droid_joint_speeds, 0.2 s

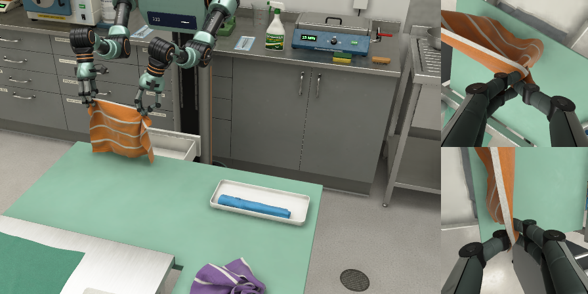R joints 50 -12 72 0 -103 6, 689 -107 1075, 32 17 -93, 95 0 32, 0, tips 0 -4 145, 12 1 146, -12 4 148. L joints 56 -8 63 10 -105 -56, 688 106 1075, 19 -27 -94, -37 87 -32, 0, tips 0 7 143, 12 0 146, -12 -2 145. Torso joints 780. Base. Camera 2018 777 1884, -80 -23 -55, -28 96 1

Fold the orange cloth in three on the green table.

[-0.05, 0.01, -0.18, -0.05, 0.32, -0.04, 1.00, 0.000, 0.000, 0.000, 0.000, 0.000, 0.000, 0.000, 0.000, 0.000, -0.05, 0.00, -0.16, -0.05, 0.32, -0.09, 1.00, 0.000, 0.000, 0.000, 0.000, 0.000, 0.000, 0.000, 0.000, 0.000, 0.000, 0.000, 0.000, 0.00]
